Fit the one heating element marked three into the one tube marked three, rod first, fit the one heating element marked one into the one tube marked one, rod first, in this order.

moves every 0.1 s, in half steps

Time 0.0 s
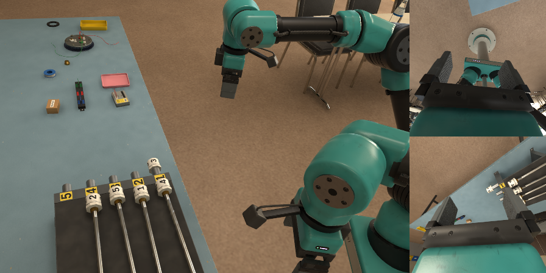C542 R530630439500600500491500400094 L554629316499600500508500600094

hold
hold
R496504502500498502500
R490510504502496504500
R482516507502494506500
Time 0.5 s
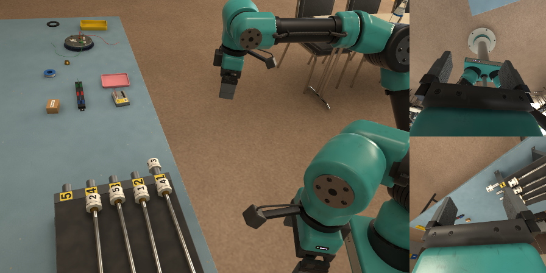C542 R529631440498600501493501400094 L554629316499600500508500600094

R474522511504490508500
R471528515506488510500
R465534517506486514500
R459540519507482516500
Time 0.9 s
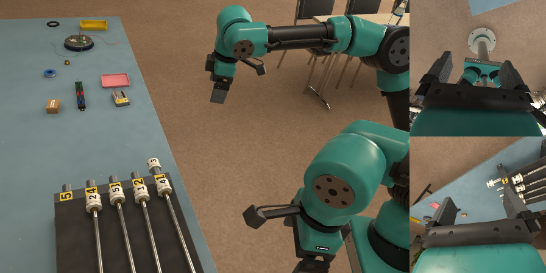C542 R522638444489599504503505400094 L554629316499600500508500600094

R453544522509478516500
R449548522511476518500
R447550524513472520500
R443554524515468521500
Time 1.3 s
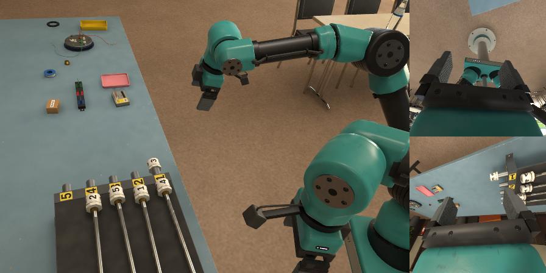C542 R510649449475596509521515403094 L554629316499600500508500600094

R443556522515466521500
R443558522517464521500
R443562520519460523500
R445560516519458523500
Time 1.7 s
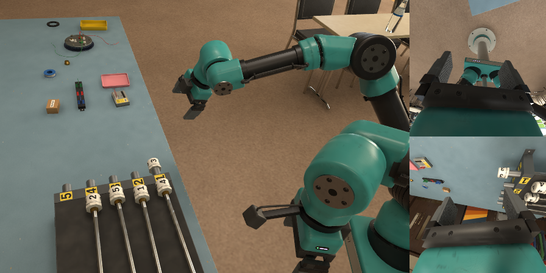C542 R498661453457590512544532416094 L554629316499600500508500600094

R444564512519456523500
R450560506519456525500
R456560502519454525500
R460560495519452525500
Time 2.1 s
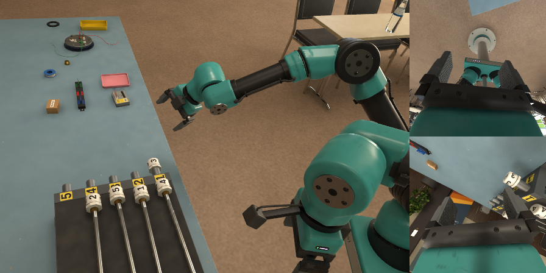C542 R488675454440579506561551440094 L554629316499600500508500600094

R464560491519454525500
R472560487519454525500
R479556481517454523500
R483554477515456525500
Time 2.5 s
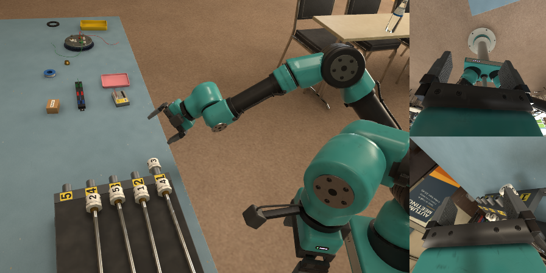C542 R482687451426567493566569470094 L554629316499600500508500600094

R489548474513458526500
R497546474513460524500
R503542472511462524500
R507542470507466524500
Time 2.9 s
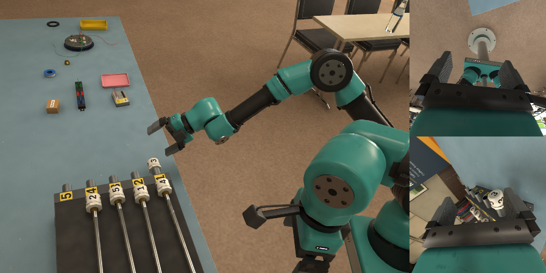C542 R481697445420555476557582495094 L554629316499600500508500600094

R509534470505468522500
R511532474505470520500
R513526476505474520500
R515522477503480518500
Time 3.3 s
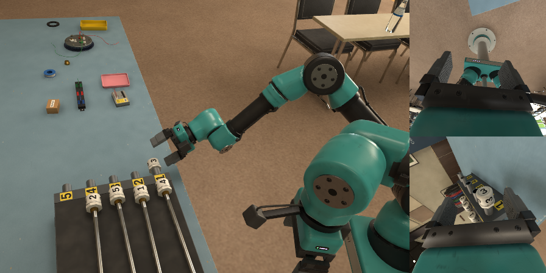C542 R484703439419544461544589509094 L554629316499600500508500600094

R513518482501484514500
R511514486500486512500
R510510488500488510500
R508506492500492506500
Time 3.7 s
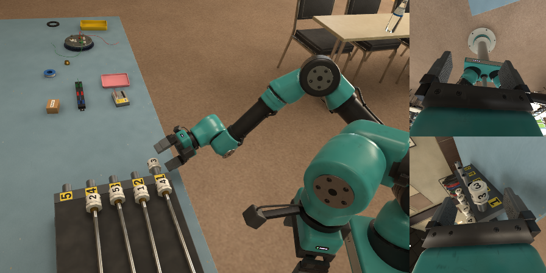C542 R486706436420537453535593513094 L554629316499600500508500600094

R504504496500496504500
R502502498500498502500
R500502500
hold
hold
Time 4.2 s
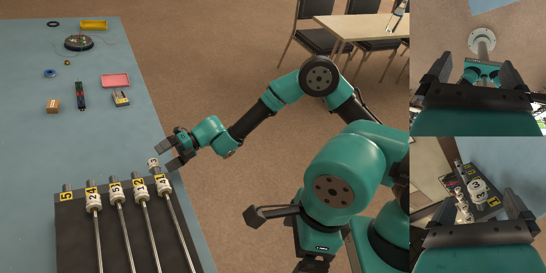C542 R487706435420536452534593514094 L554629316499600500508500600094

R496502498500500500496
R492504496500500500486
R486506495
R480508491500500500486
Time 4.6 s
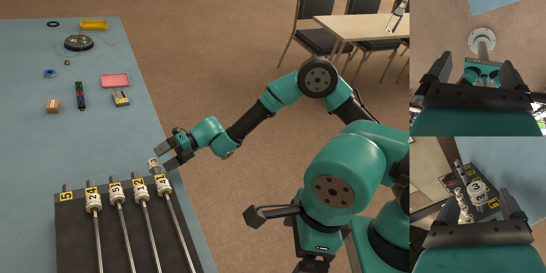C542 R485707435420536452534593514080 L554629316499600500508500600094

R474512489
R470512487500500500488
R468514487
R470512487500500500488
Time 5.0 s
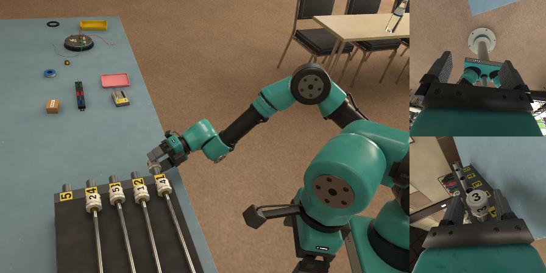C542 R478710432420536452534593514060 L554629316499600500508500600094

R478510491
R486504495
R492504498
hold
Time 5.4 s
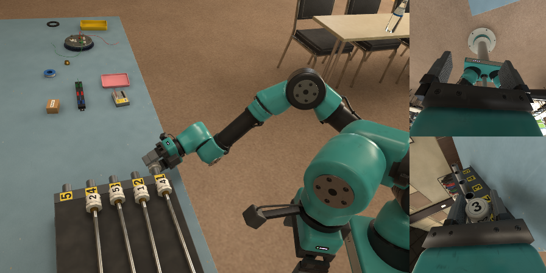C542 R475711431420537452534593514048 L554629316499600500508500600094

hold
R500498500500500500460
R500498500500500500460
R500500500500500500460
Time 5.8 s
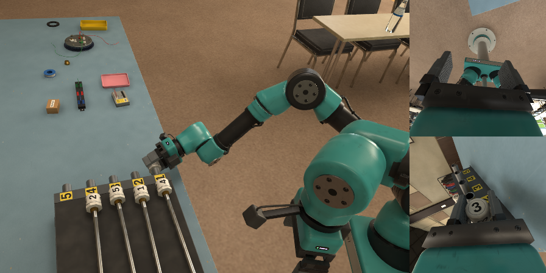C542 R475711431420537452534593514039 L554629316499600500508500600094

R500500500500500500490
R500500500500500500490
R500500500500500500490
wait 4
R498500506
R496500512
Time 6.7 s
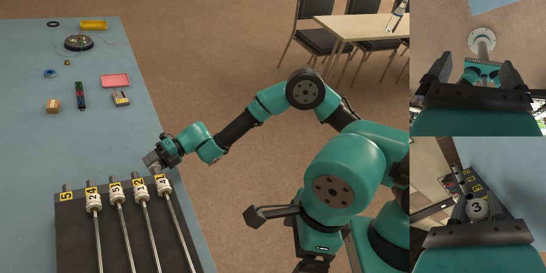C542 R474711431420537452534593514038 L554629316499600500508500600094

R491502526498500500500
R483502541
R478502557496500504500
R472502569494500508500
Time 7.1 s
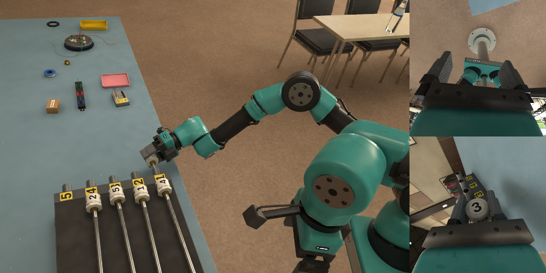C542 R471712439420535452533593513038 L554629316499600500508500600094

R471506573490500510500
R474506569488500512500
R482506553488500510500
R487504532492502506500
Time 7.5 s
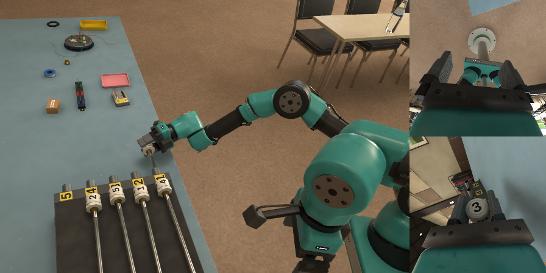C542 R466713454418525449526596506038 L554629316499600500508500600094

R493502514496502504500
hold
hold
hold
R500500498500500500520
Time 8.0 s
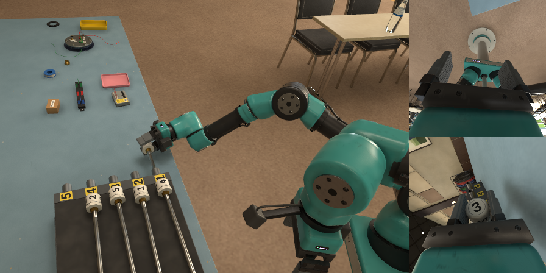C542 R465713455417523449524597504038 L554629316499600500508500600094

hold
hold
hold
hold
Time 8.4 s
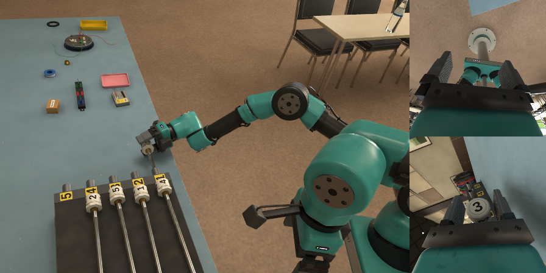C542 R465713455417523449524597504058 L554629316499600500508500600094

hold
R502500496
R506498490500502500500
R513496476500506502504
R521496459502510504500
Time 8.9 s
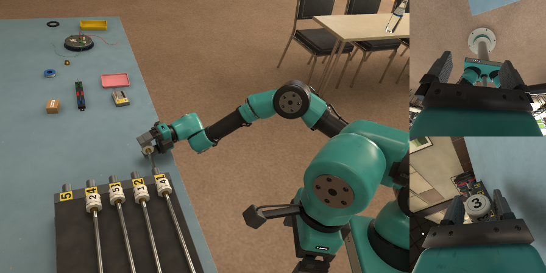C542 R467713453416522451524597504059 L554629316499600500508500600094

R526496445500512506500
R530494441498514510495
R530494441498514510485
R526494447498512510500
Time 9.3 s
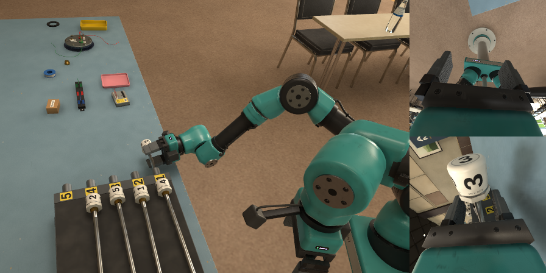C542 R473712441410517460518598501050 L554629316499600500508500600094

R522498457498510510493
R515498471500506506500
R507498484500504502500
hold
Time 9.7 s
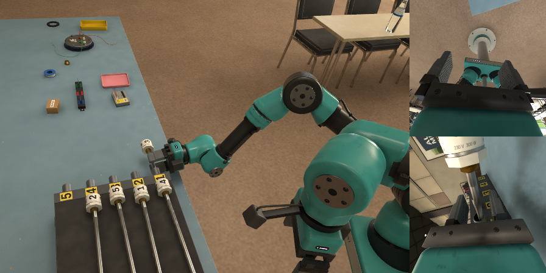C542 R476711434407512465513599500043 L554629316499600500508500600094

hold
hold
R500500500498500500486
R500500500498500500460
R500500500500500500460
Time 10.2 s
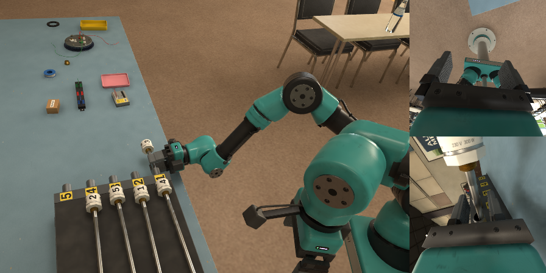C542 R476711434407512465513599499033 L554629316499600500508500600094

R500500500500500500467
hold
hold
hold
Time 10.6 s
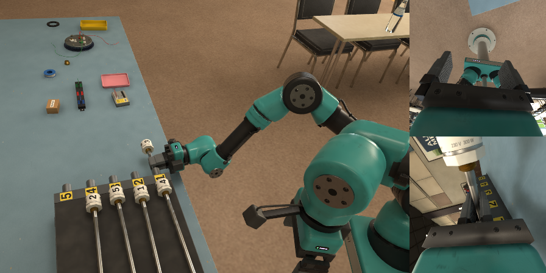C542 R476711434407512465513599499011 L554629316499600500508500600094

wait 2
R496498508502500502500
R493496518
R485492539504500502500
R478490557506500502500
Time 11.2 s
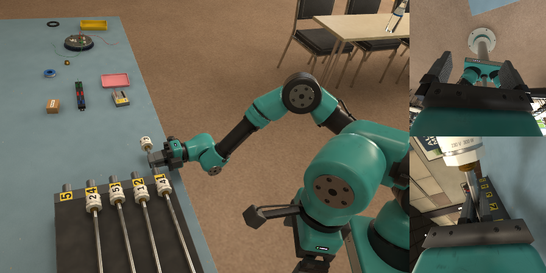C542 R475710438407511465512599501011 L554629316499600500508500600094

R473492577506500502500
R467496587
R467498591
R467500593
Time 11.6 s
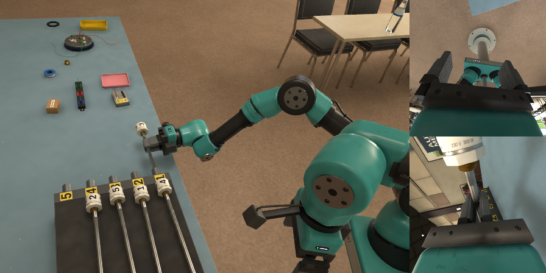C542 R468709456407512465511599504011 L554630316499600500508500600094

R465498595
R465500593500502500500
R465500587502502498500
R465500577502504496500
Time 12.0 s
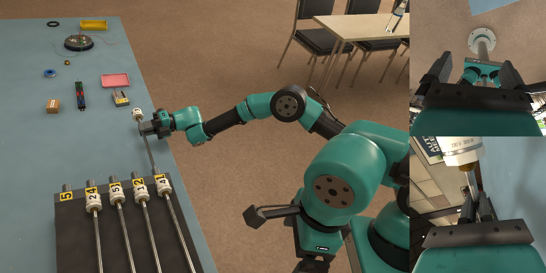C542 R460709476407513465512599504011 L554629316499600500508500600094

R464500549502508496500
R463498521500510498500
R460498497500514500500
R459500483498516502500
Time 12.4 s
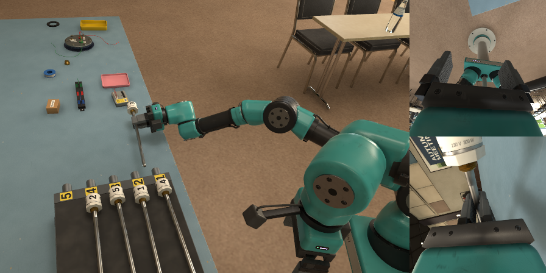C542 R452710483405515472515599504011 L554629316499600500508500600094

R459500473498516504500
R459500475498516504500
R461498473500516504500
R465498477500514502500
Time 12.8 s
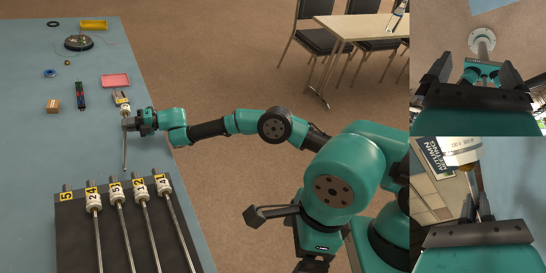C542 R445710478402513482513599502011 L554629316499600500508500600094

R473498481498510502500
R484498491498506502500
R492500494500504502500
R496500498
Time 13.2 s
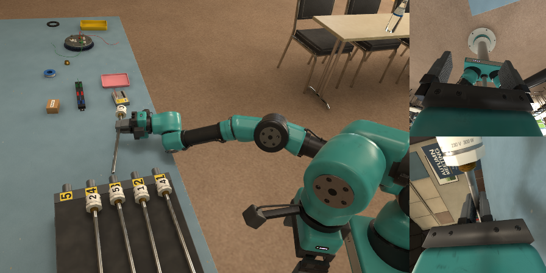C542 R440710475401511489511599501011 L554629316499600500508500600094

hold
hold
hold
R502500496
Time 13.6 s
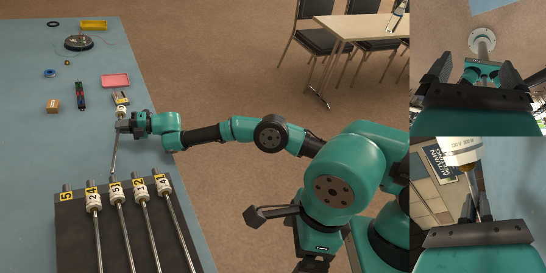C542 R440710475401511489511599501011 L554629316499600500508500600094

R502500492500500498500
R503498486
R507498480500500496500
R507498474
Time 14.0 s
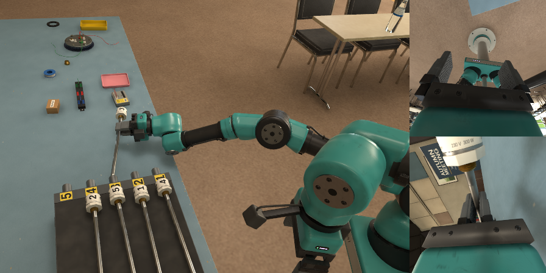C542 R441709472401513489513599501011 L554629316499600500508500600094

R505500472
R505502468500498498500
R503500464500494498500
R494498456500490498500
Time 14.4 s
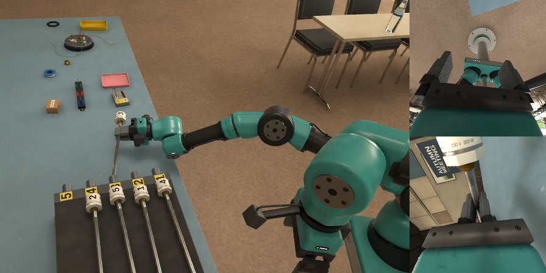C542 R441709465402514487514599502011 L554629316499600500508500600094

R490500446500488498500
R492500434500486494500
R495500424502484490500
R501500414505484482500
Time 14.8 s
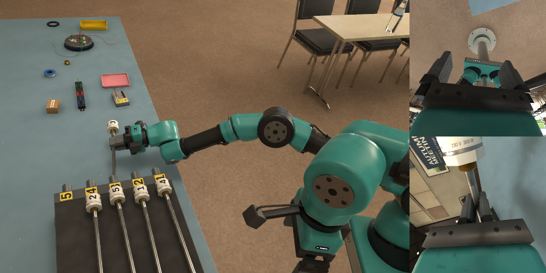C542 R440710452404519478518598504011 L554629316499600500508500600094

R507504408505484476500
R511506416503486472500
R511510426503490470500
R510510446501492476500
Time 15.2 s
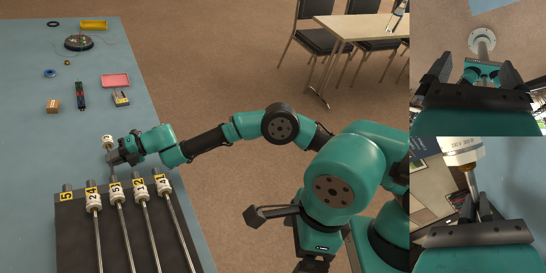C542 R442711432414540469539592510011 L554629316499600500508500600094

R509508466499494484500
R506504488
hold
hold
hold
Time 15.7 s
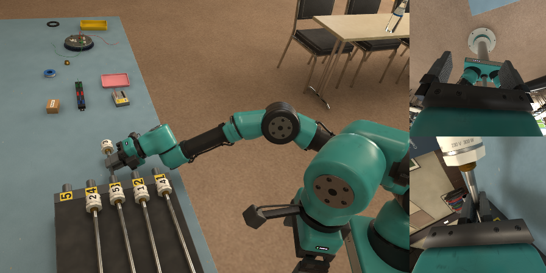C542 R442712429416544467543590510011 L554629316499600500508500600094

R500500500500500500531
hold
hold
hold
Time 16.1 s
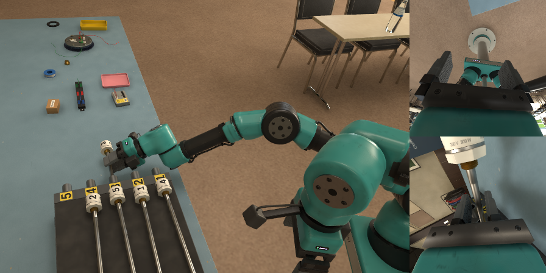C542 R442712429416544467543590510033 L554629316499600500508500600094

hold
hold
R500500500500500500504
R498500504500500502500
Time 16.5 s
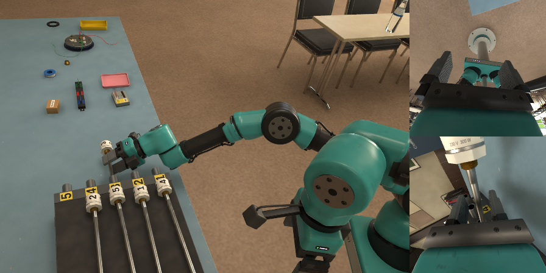C542 R442712429416544467543590510046 L554629316499600500508500600094

R494500510498500504509
R491502522496502510500
R485502535495504518507
R480502547495508522500
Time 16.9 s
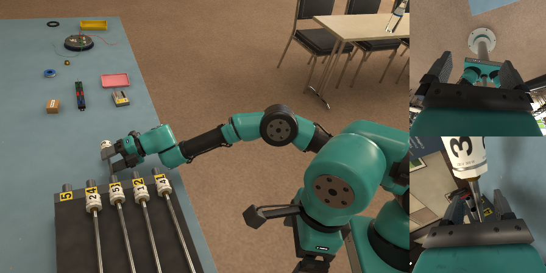C542 R440712433413536467536593508062 L554629316499600500508500600094

R476502559495512524500
R474500565495516524500
R474502569497522522500
R476502565501524516500
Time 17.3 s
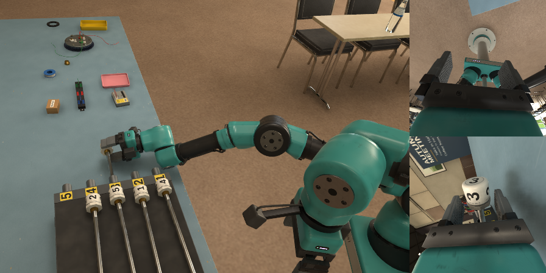C542 R435712447405520477520598501062 L554629316499600500508500600094

R478502559500526510500
R484502543500520504500
R489502524500512502500
R495500514502508502500
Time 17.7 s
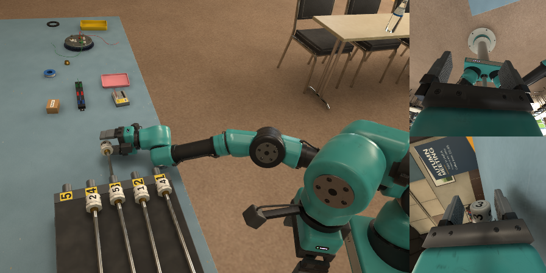C542 R432713457402515490515599499062 L554629316499600500508500600094

R498500504
hold
hold
hold
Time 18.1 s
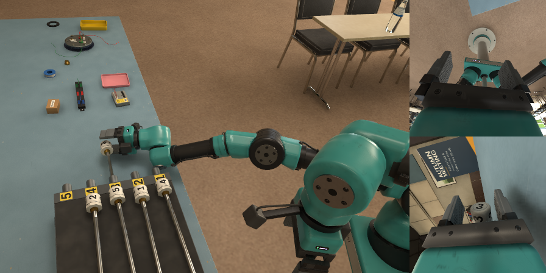C542 R432713457401515492515599500062 L554629316499600500508500600094

R498504502498500498493
R496508504496500498500
R498508504
R500504500500500500493
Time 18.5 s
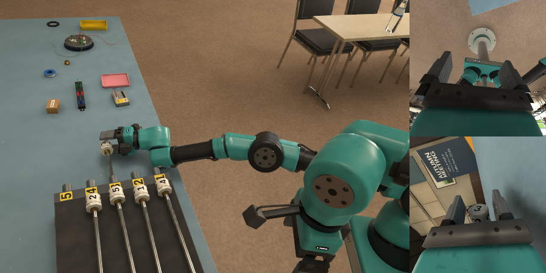C542 R431714458402516492516599498055 L554629316499600500508500600094

hold
R500500500500500500493
hold
R500500500500500500493
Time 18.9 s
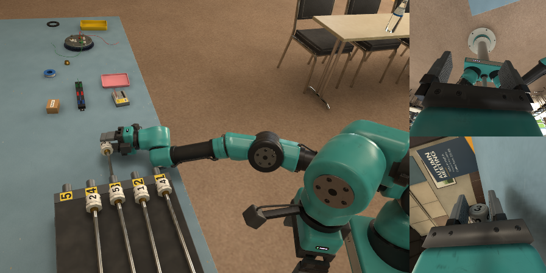C542 R431714458402515492516599498039 L554629316499600500508500600094

hold
R500502500
hold
R500502500500500500493
R500502500500500500504
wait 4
R502500494500498498500
R505496484502494498500
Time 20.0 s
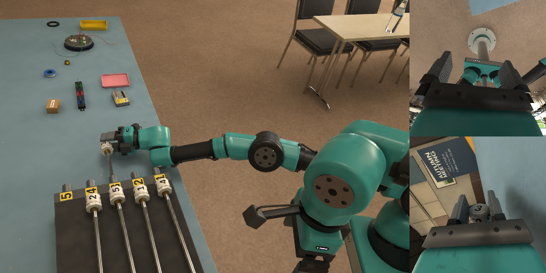C542 R431714458402516492516599498039 L554629316499600500508500600094

R511490468504488498500
R514486455506484494500
R518486445506480490500
R522488441506478488500
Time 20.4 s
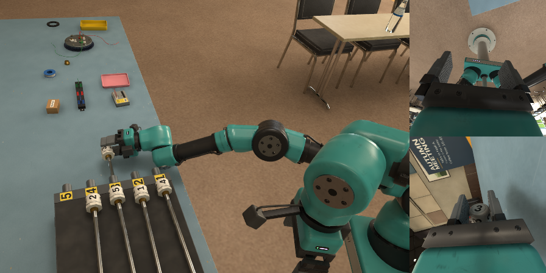C542 R434712449404520482520598505039 L554629316499600500508500600094

R522490441503478486500
R522492439501478484500
R520496443499478484500
R518498449497480486500
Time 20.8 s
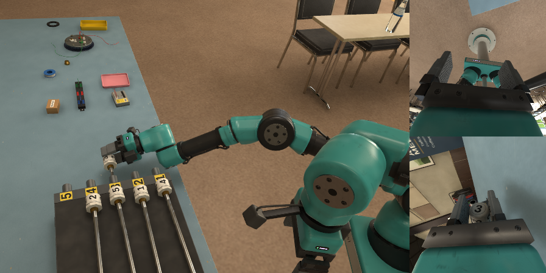C542 R438710436411531468529595511039 L554629316499600500508500600094

R515500463498486490500
R511500476498492492500
R506500490500496496500
hold
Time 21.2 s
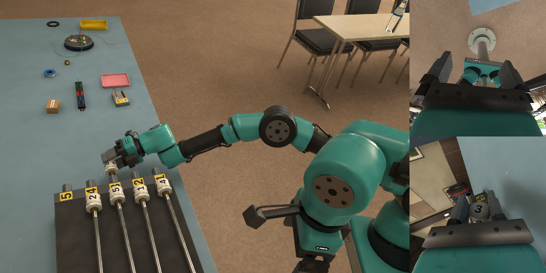C542 R441711430415536462534593512039 L554629316499600500508500600094

hold
hold
R502500496500498498500
R504500492
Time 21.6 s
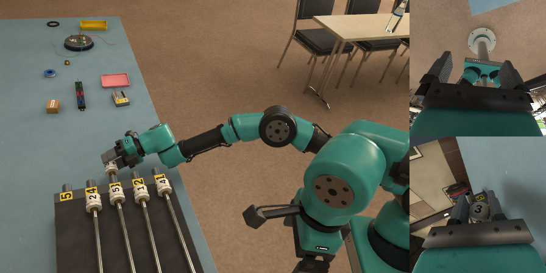C542 R441711429416537461535593512039 L554629316499600500508500600094

R507500486502498496500
R509502480502498494500
R509502480502498494500
R507502480502500494500
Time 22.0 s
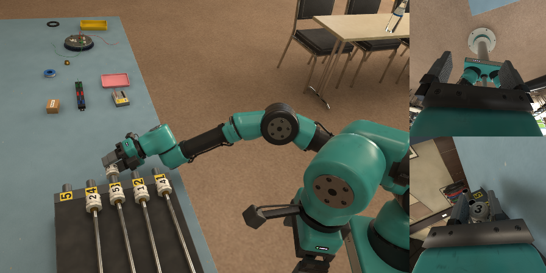C542 R442711426417540461538591514039 L554629316499600500508500600094

R505500482
R507502482
R504502494500498498500
hold
